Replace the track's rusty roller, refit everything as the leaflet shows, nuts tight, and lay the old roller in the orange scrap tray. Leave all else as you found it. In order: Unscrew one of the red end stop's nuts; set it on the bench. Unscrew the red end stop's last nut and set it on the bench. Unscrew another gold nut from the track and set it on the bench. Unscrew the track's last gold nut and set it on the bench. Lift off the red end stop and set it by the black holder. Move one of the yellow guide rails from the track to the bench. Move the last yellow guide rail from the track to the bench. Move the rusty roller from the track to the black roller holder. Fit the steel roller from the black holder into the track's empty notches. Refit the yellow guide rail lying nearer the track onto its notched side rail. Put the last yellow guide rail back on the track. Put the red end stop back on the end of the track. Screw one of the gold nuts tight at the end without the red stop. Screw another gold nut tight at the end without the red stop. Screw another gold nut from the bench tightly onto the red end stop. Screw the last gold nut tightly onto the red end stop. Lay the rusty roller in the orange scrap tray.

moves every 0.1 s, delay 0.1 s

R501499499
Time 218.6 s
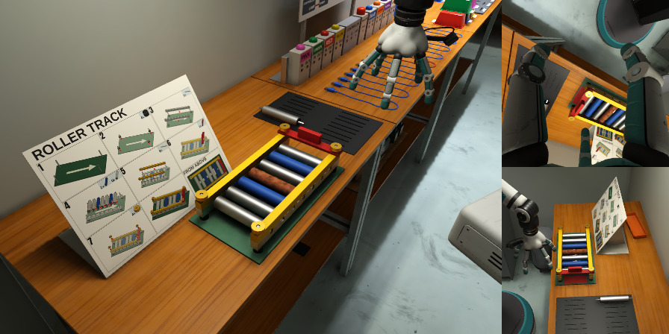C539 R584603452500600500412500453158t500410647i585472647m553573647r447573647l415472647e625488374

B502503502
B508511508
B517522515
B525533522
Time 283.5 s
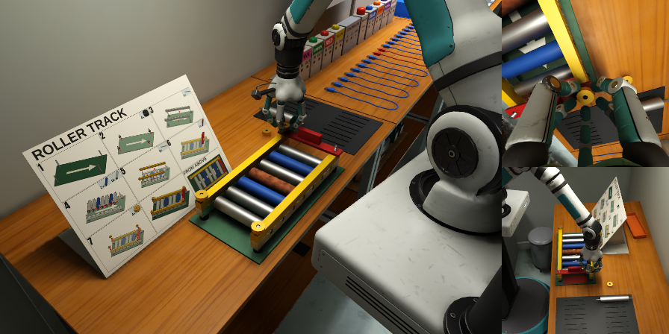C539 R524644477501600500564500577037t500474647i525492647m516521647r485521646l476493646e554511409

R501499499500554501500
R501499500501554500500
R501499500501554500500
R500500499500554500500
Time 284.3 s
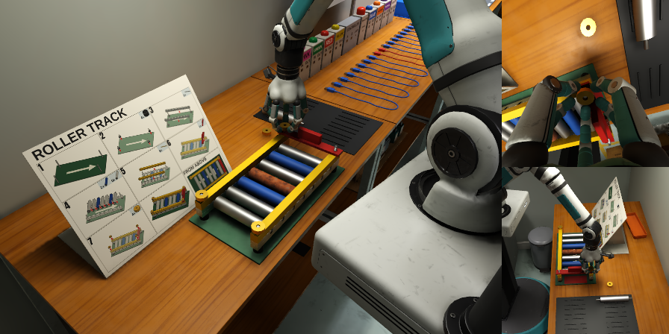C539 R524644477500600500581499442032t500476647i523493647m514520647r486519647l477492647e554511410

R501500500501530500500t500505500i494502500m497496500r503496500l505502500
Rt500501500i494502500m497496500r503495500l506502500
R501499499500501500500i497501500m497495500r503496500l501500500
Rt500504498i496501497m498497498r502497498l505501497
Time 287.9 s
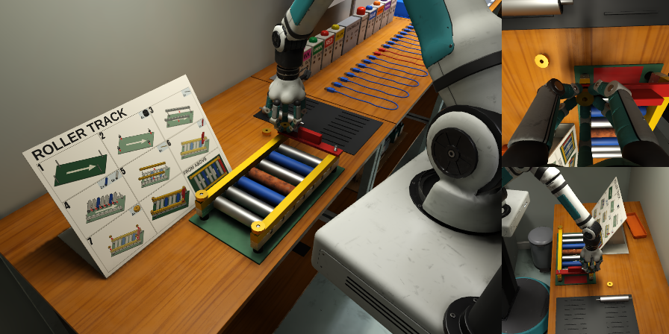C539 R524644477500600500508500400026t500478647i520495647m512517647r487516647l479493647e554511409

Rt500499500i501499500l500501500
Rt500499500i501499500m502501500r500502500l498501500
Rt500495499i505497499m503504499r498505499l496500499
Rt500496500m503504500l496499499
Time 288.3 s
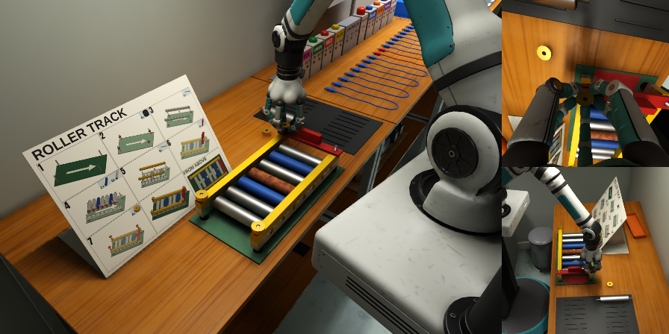C539 R524644477500600500513500401029t500477647i522494647m512517646r487518647l477493647e554511409

R501499500500507500500i503498500m504505501r498503500l498499500
R501499499500527500500l499499500
R502499499500545500500m504505502
R501498499501553500500m502502501
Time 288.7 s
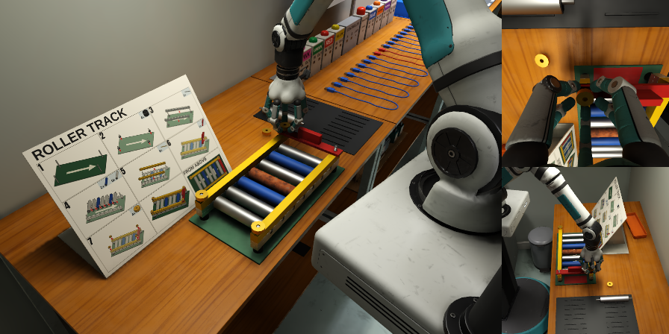C539 R525644477500600500477500403037t500473647i525492647m516522647r485521646l475492647e554511409

R501497500501554500500m500499500
R500497499500554500500t500501500
R500497500500555500500
R501499498500555500500
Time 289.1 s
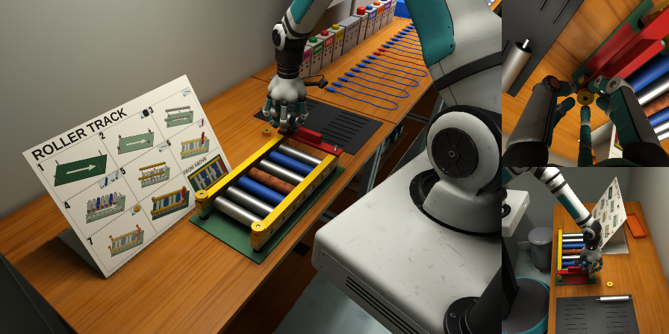C539 R524643477500600500414500449036t500474647i522491646m516521647r485521646l475492647e554510409

R501499498500554500500i503501500m499500500
R501499499500554500500
R501499500500555500500i501500500
R501500500500555500500
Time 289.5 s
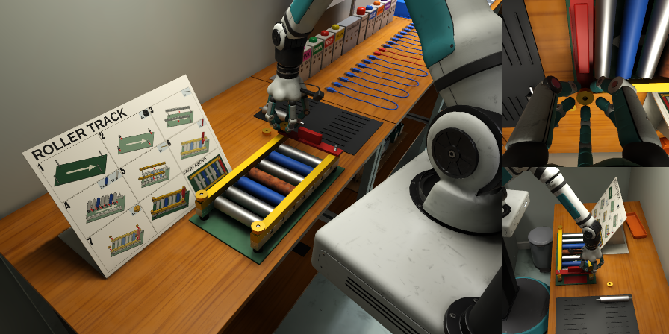C539 R524643477500600500404501527036t500474647i525492646m515521647r485521646l475492647e554510409

R501499500500554500500
R501499499500554500500
R501499499501554500500
R500499499501554500500
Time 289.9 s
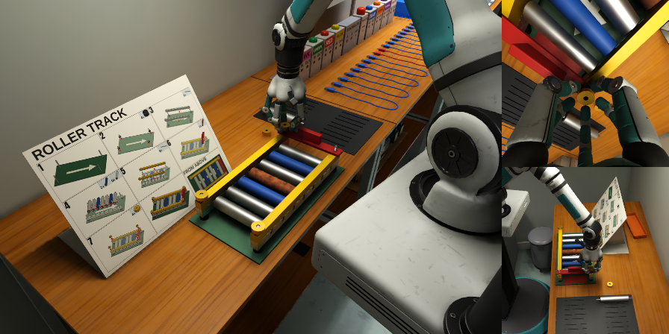C539 R525643477500600500453500588036t500474647i525492647m515521647r485521646l475492647e554510409

R500499500500555500500
R501500500500555500500
R501501499500554500500t500503500i498501500m498497500r501498500l502501500
R501502499500554500500t500505500i495501500m497495500r503496500l505501500
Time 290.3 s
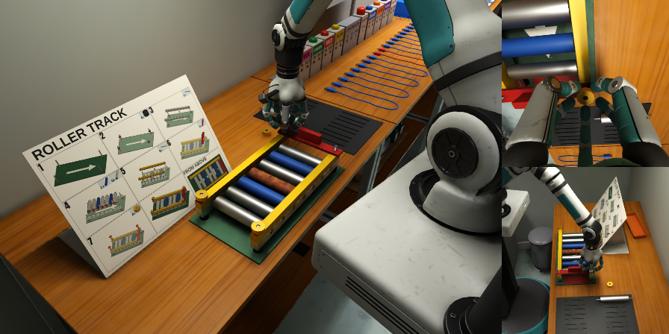C539 R524643477501600500531500595035t500475647i525492647m515521647r485521647l477494646e554511409

R501502498500548500500t500505500
R501501499501528501500t500505500i495501500m497495500r503496500l504500501
Rt500505500i495502500m499499500r503496500l505501500
R501499499500501500500t500501500i495502500m499500499r503496500l501500500
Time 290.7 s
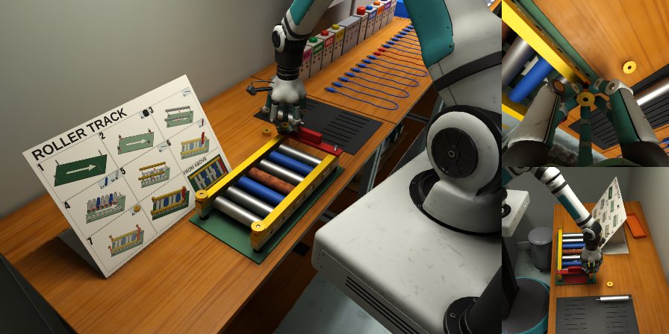C539 R524644477500600500569500572026t500480647i521493647m514517648r488517647l480494647e554511409

Rt500504498i496502498m495495497r502496498l504501498
Rt500508495i490503494m491489493r506492494l510503494
R501500499500493500500t500512494i485505491m488485491r509487491l515505491
R501499499500473500500t500511494i485505491r509487491l515505491
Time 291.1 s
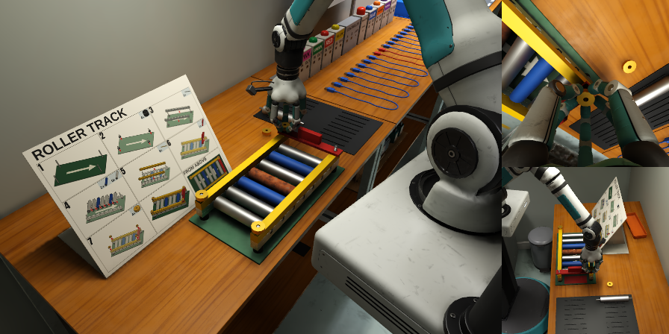C539 R524644477500600500566500575024t500481647i519494647m513516647r488516646l481494646e554511409

R501498499500455500500t500508496i489503494m491489493r507491494l511505494
R501498499500447500500m492490494l510505495
R501498499500446500500t500509496i488502494m491488493r508490494l511505494
R501498500500445500500t500510495i486503493m490487492r509489492l513506493
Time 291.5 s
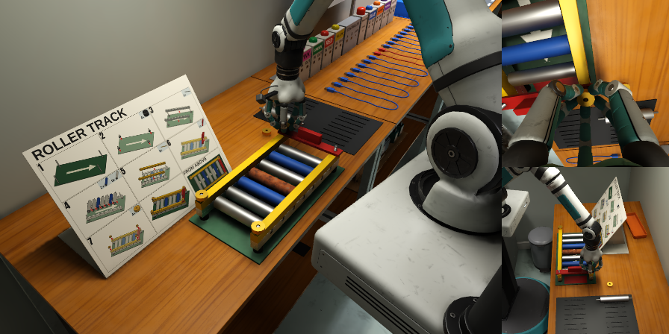C539 R524644477500600500501500600024t500481646i519494646m513516647r488516646l481494646e554511409

R501499500500445500500i485503492m489486491r510488491l514506492
R501499499500446500500
R501498499500446500500r510488492
R501498499499445500500
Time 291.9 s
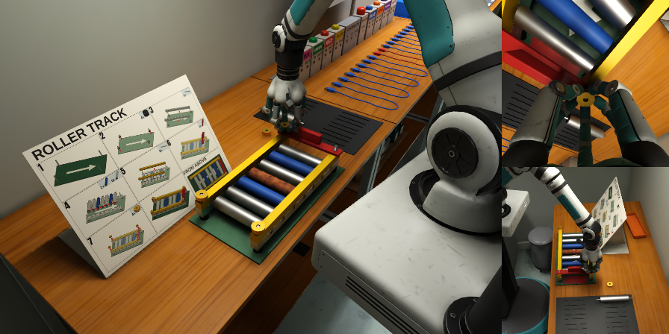C539 R524644477500600500428500570023t500481647i519494646m512516647r488516646l481494646e554511409

R501498499499445500500
R501498499500446500500
R501498499500446500500
R501498499500445500500
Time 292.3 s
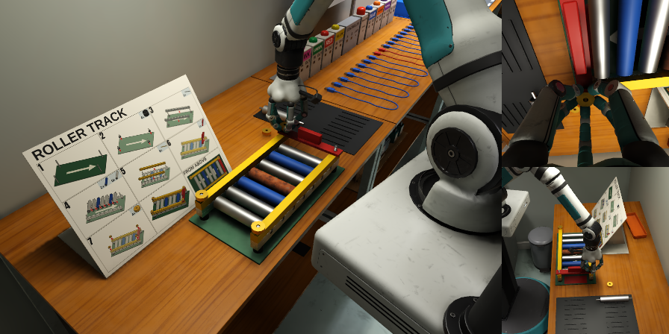C539 R524644477500600500400500496023t500481647i519494646m512516647r488516646l481494646e554511409

R501498499500445500500
R501498498500446500500
R501498498500446500500i486502492l514507492
R501499499500445500500
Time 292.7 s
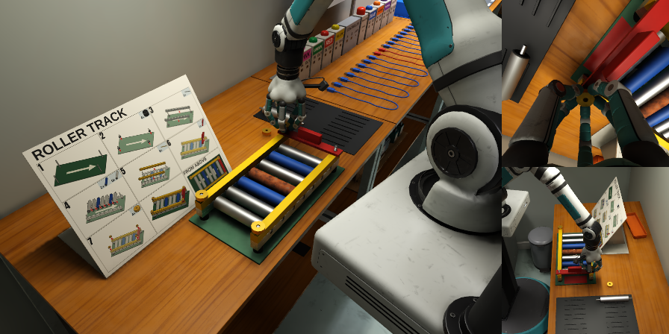C539 R524644477500600500433500425023t500481647i519494646m512516647r488516646l481494646e554511409

R501499499500445500500
R501499499500446500500
R501498499500453500500
R501494499500472500500
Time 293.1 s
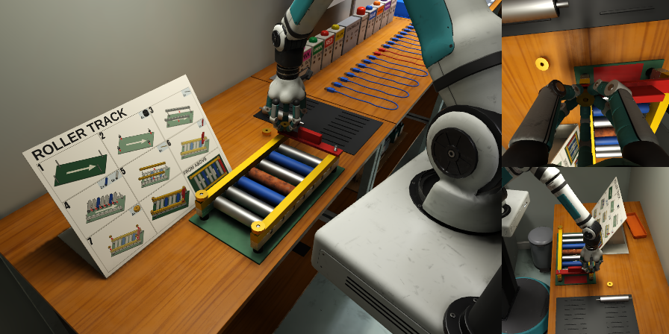C539 R524644477500600500504500400023t500481647i519493646m513516647r488516646l481494646e554511409

R501489499
R501486499i487503493m490488492r510489492l513507493
R501488499t500507496i490501495m492491494r507492494l509506495
R501493500
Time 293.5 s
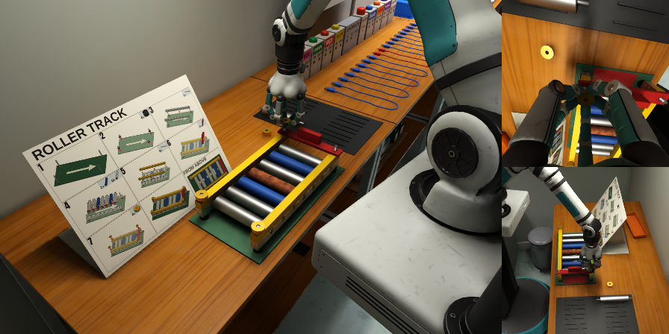C539 R524639477500600500513500401024t500481647i519493646m513516647r489516646l481495646e555508407

Rt500508496i489502495m490490494r508490494l511505495
Rt500510495i487503493m489489492r508489493l512505493
Ri486504492m488487491r509488492l514506492
Rt500511495
hold
R500497499500501500500r509487492
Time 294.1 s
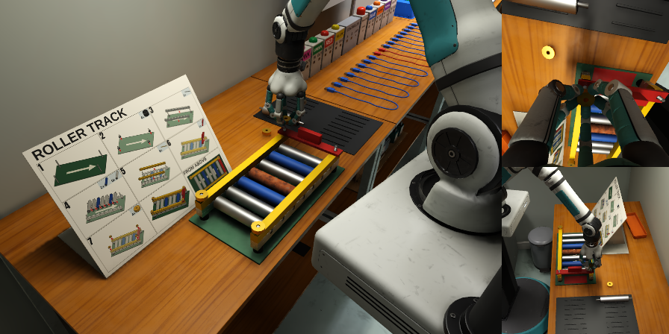C539 R525639477500600500512500401024t500482646i519494646m513516647r489516646l481495646e555508407

R500493499500505500500
R498488501500513500500
R493485504500529500500
R486485507500542500500
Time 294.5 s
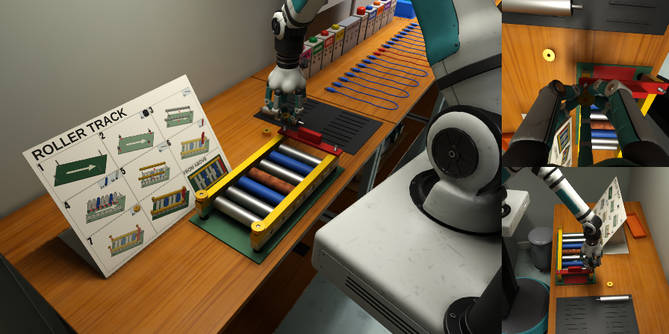C539 R523635478500600500490500401023t500482646i519494646m513516647r489516646l481495646e555507406

R481493509500547500500
R478500511500549500500
R477505511500550500500
R476505511500549501500i486503493m487488492
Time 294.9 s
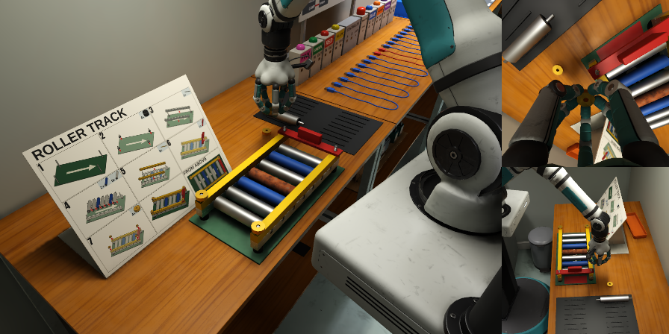C539 R514634482501600500427500432023t500482646i519494646m513516647r489516646l481495646e550512409

R477508511500549501500
R478511511500550500500
R482520509500543500500
R489532506501532500500
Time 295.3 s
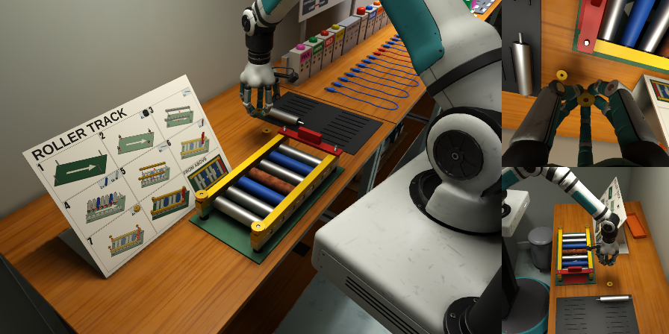C539 R504640487500600499400500494024t500482646i519494646m513516647r489516646l481495646e545520413

R495540502501522500500
R499542500500514500500
R501536499500509501500
R501529499501506501500
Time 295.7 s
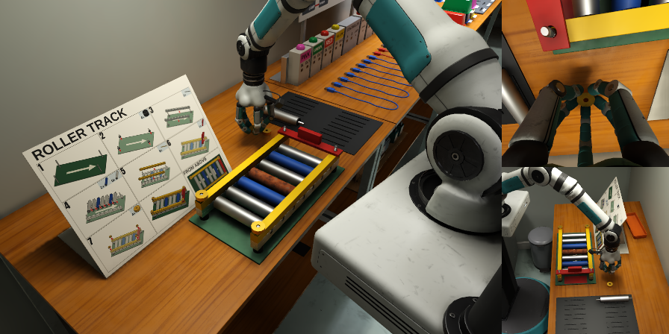C539 R502659488500600499402500520024t500482646i519494646m513516647r489516646l481495646e541530419

R501520499
R501514499500501500500t500508495i489502494m489489492r508490493l511505494
R501507500t500504498i495501498m495495497r504495497l505502498
Rt500500501i499500500m500500501r500499500l501500500
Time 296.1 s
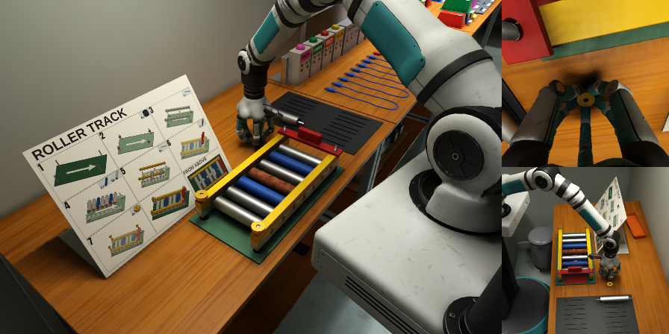C539 R502664488500600499402500522024t500481646i519494646m513516647r488516646l481494646e540534421

Rt500499500i501500500m500501500r500501500l499500500
Rm500501500r500501500
Rt500499499i500500499m500501499r500501499l499500499
Ri501499499m501501499r499501499l499500499
